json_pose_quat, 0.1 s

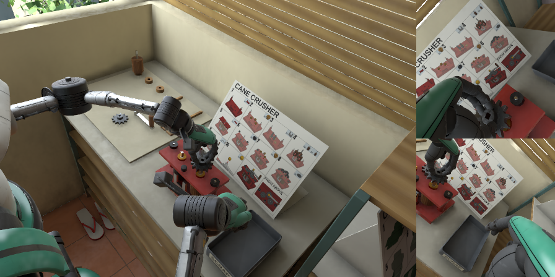R 432 -288 263, 0 1 -100, 98 18 0, 96, tips 15 -12 123, 23 106 124, 6 106 125, -10 40 66, -21 39 60. L 573 -60 190, -1 0 -100, -97 25 1, 18, tips 16 -31 123, 24 -64 125, 6 -64 124, -10 -43 56, -22 -42 51. Base. Camera 159 -502 846, 51 52 -68, 77 -63 9
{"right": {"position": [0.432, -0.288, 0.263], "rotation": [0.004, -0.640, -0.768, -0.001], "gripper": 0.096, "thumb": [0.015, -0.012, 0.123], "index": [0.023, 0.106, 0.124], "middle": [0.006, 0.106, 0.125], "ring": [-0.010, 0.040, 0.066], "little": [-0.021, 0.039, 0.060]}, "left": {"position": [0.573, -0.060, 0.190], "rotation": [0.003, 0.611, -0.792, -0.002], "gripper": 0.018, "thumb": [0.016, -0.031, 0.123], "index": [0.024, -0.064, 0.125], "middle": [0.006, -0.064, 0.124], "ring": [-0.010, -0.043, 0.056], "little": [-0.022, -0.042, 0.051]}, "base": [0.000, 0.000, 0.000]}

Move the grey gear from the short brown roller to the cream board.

{"left": {"position": [0.572, -0.045, 0.217], "rotation": [0.003, 0.617, -0.787, -0.002], "gripper": 0.003, "thumb": [0.017, -0.048, 0.118], "index": [0.022, -0.054, 0.122], "middle": [0.006, -0.057, 0.122], "ring": [-0.010, -0.042, 0.056], "little": [-0.021, -0.041, 0.051]}}
